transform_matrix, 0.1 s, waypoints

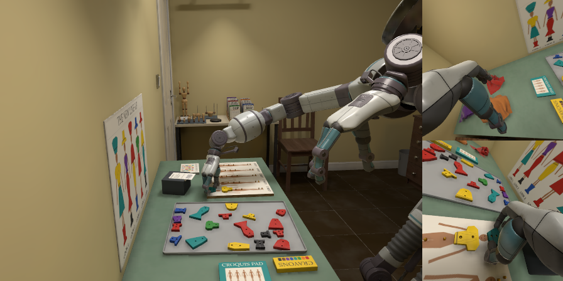R 778 -338 14, 1 3 -100, 47 88 3, 24, tips 25 28 133, 25 90 135, 9 56 79. L 498 416 402, 2 1 -100, -94 -35 -3, 119, tips 22 14 152, 30 -130 154, 6 -130 154. Base. Camera 783 1053 645, -1 -96 -26, -100 1 -2
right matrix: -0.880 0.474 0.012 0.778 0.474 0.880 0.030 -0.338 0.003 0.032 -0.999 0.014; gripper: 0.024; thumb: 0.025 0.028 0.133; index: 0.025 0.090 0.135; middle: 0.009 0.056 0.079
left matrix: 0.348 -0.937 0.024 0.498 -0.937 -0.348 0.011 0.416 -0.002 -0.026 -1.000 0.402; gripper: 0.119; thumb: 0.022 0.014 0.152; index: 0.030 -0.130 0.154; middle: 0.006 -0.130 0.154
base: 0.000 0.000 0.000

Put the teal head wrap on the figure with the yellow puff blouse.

right matrix: -0.881 0.474 0.014 0.777 0.474 0.880 0.028 -0.339 0.001 0.032 -0.999 0.013; gripper: 0.028; thumb: 0.024 0.025 0.133; index: 0.025 0.092 0.135
left matrix: 0.348 -0.937 0.024 0.498 -0.937 -0.348 0.011 0.416 -0.002 -0.026 -1.000 0.403
